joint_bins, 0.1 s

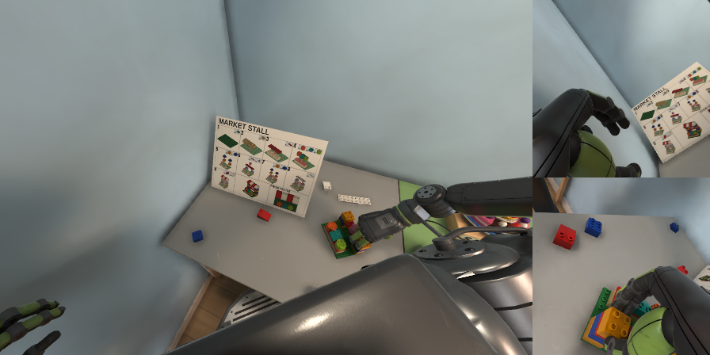R joints 21 108 -77 118 147 -36 -121, 178 -382 70, 1 2 -100, 14 99 2, 29, tips 14 24 125, 23 67 126, 6 68 125, -10 43 56, -22 41 51. L joints 54 133 -110 135 23 58 29, 198 302 271, 55 -54 -64, -45 46 -77, 42, tips 15 -18 124, 24 -76 126, 6 -75 125, -10 -40 66, -21 -39 59. Torso joints 413. Base. Head -19 51. Camera 91 -25 637, 60 -21 -77, -32 -95 0

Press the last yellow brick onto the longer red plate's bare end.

124 134 134 133 131 126 128 101 128 125 128 128 131 128 128 131 128 128 128 129 128 128 128 128 128 128 128 128 128 128 113 128 128 128 128 128 128 128 128 128 128 128 128 128 128 128 128 128 128 128 128 128
